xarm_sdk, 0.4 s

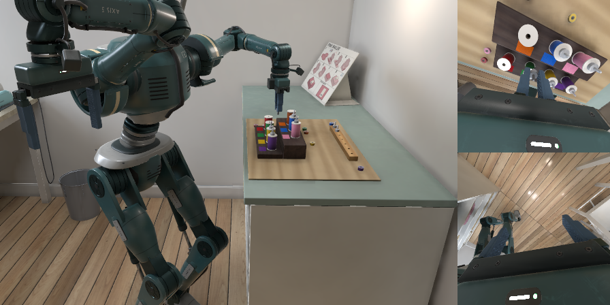R 340 -486 338, 0 0 -100, 0 -100 0, 110. L 264 428 140, 0 0 -100, 70 -71 0, 16. Base. Camera 934 -822 568, -54 74 -40, 81 59 0
right.set_servo_cartesian([339.8, -485.8, 337.9, 180.0, 0.0, 0.0])
right.set_gripper_position(850)
left.set_servo_cartesian([263.8, 428.0, 139.8, 180.0, -0.3, 44.4])
left.set_gripper_position(122)
base.move(0.0, 0.0, 0.0)

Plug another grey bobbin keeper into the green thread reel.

right.set_servo_cartesian([339.9, -485.8, 338.1, 180.0, 0.0, 0.0])
left.set_servo_cartesian([239.4, 409.8, 123.4, 179.8, 0.0, 44.4])
left.set_gripper_position(84)
base.move(-0.1, 0.2, 0.0)
